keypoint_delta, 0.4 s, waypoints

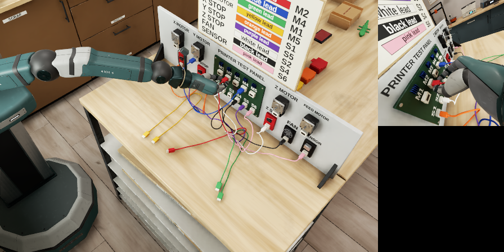R 113 856 882, 64 41 64, 65 15 -74, 6, tips 15 33 124, 16 63 126, 7 45 63. Base. Camera 1009, -1 78 62, 100 1 0

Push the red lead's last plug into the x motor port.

R500502498496499504504501496t500495500i500502499m499499507
